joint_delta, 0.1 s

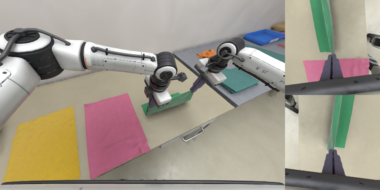R joints 70 50 -67 90 -105 86 -76, 547 -284 945, 17 7 -98, 91 37 19, 2. L joints 95 2 -101 89 84 -83 21, 444 -44 946, 18 7 -98, -91 -38 -19, 3. Torso joints 409. Base. Head 0 50. Camera 147 1 1373, 64 0 -77, 0 -100 0

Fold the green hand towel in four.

R533459500448502529487498 L511511515471518487456502 B500500500
